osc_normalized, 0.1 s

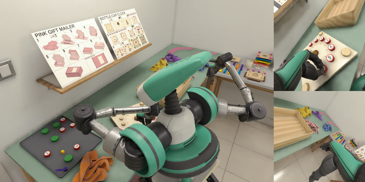R 223 -587 207, 1 2 -100, 65 -76 -1, 96, tips 15 -12 123, 21 106 124, 4 106 125, -13 107 122, -28 104 102. L 306 -60 63, -1 2 -100, -95 32 2, 7, tips 15 -36 124, 24 -57 125, 6 -57 125, -10 -40 66, -21 -39 60. Base. Camera -239 528 824, 61 -57 -55, -68 -73 1

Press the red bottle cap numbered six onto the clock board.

[0.000, 0.000, 0.000, 0.000, 0.000, 0.000, -1.00, 0.000, 0.000, 0.000, 0.000, 0.000, 0.000, 0.000, 0.000, 0.000, 0.000, 0.000, 0.000, 0.000, 0.000, 0.000, -0.003, 0.002, 0.037, 0.000, 0.000, 0.000, 0.72, -0.001, 0.025, 0.000, 0.003, -0.036, 0.002, 0.000, -0.036, -0.002, 0.000, 0.000, 0.000, 0.000, 0.000, 0.000, 0.000, 0.000, 0.000]
